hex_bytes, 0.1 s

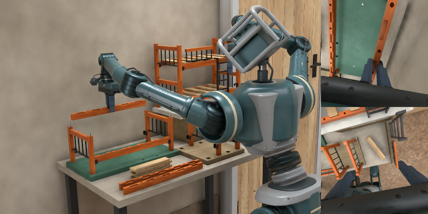R 345 284 1878, 0 100 -1, 79 0 61, 110. L -229 416 1757, 0 100 0, -61 0 79, 11. Base. Camera 1406, -1 23 97, 100 4 0

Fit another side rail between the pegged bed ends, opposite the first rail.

800800800800800800000800800800800800800FEC800800800
